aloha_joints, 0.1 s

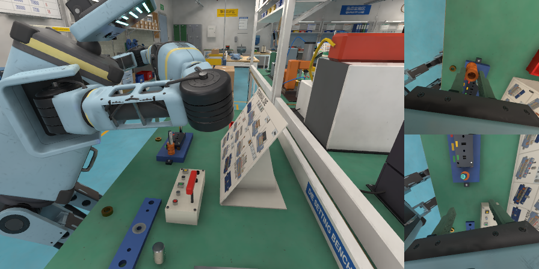R joints 127 39 -76 134 -74 99 24, 341 -136 192, 0 1 -100, 95 -31 0, 76. L joints 132 41 -90 116 -78 92 136, 440 154 169, 0 -1 -100, 87 -50 1, 28. Torso joints 369. Base. Camera 178 -802 449, 35 84 -42, 92 -39 0
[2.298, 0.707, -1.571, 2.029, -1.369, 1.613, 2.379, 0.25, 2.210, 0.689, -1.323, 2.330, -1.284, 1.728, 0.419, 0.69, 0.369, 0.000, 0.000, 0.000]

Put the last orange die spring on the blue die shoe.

[2.325, 0.600, -1.543, 1.961, -1.329, 1.634, 2.426, 0.15, 2.163, 0.861, -1.265, 2.368, -1.277, 1.781, 0.065, 0.69, 0.369, 0.000, 0.000, 0.000]
